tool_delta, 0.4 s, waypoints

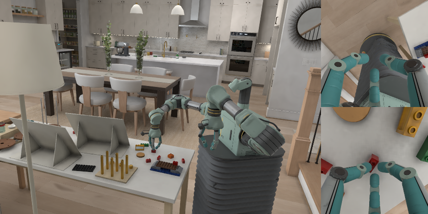R -7 797 1606, 0 100 0, 20 0 98, 14, tips 0 -15 146, 13 8 147, -13 8 146. L 254 490 1036, 0 100 0, -96 0 29, 24, tips 0 19 147, 18 -10 147, -18 -10 147. Base. Camera 833, 1 29 96, 100 -5 0

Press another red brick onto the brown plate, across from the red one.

R500499501500500500486t500506500i492495499m506496500 L500500500500500500501t500500500i500500500m500500500 B500500500
